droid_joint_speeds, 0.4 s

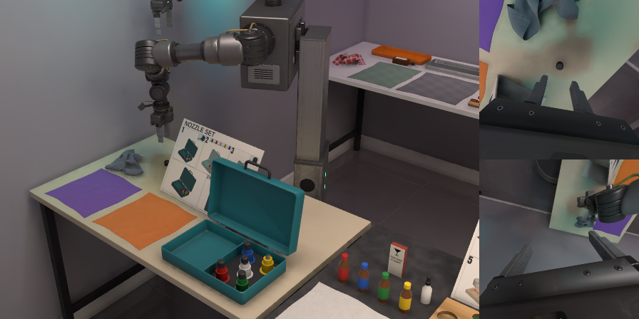R joints 147 -2 -144 95 -30 52 -172, 521 -85 551, 0 0 -100, 0 100 0, 110. L joints 85 4 -123 85 -56 -2 -17, 494 75 134, -1 0 -100, -15 -99 0, 44. Torso joints 917. Base. Camera -399 2181 1230, 23 -85 -47, -97 -25 -2

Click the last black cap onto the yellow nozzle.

[-0.01, 0.00, 0.00, 0.00, 0.00, -0.01, 0.01, 0.00, -0.30, -0.05, 0.01, -0.35, 0.06, -0.10, -0.25, 0.60, 0.004, 0.000, 0.000, 0.000]
